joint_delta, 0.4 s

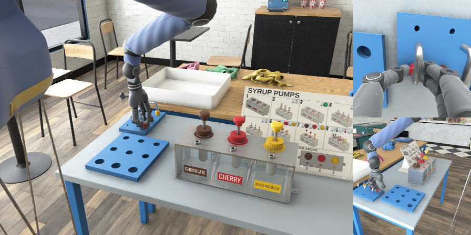R joints 71 26 -106 81 -67 -20 153, 768 -160 43, 5 -11 -99, 99 -12 6, 9, tips 0 -17 176, 15 13 177, -15 16 178. Torso joints 935. Base. Camera -485 -648 727, 87 23 -44, 24 -97 -2

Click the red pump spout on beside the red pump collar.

R506502498507497503506491t500521490i500485493m500480492
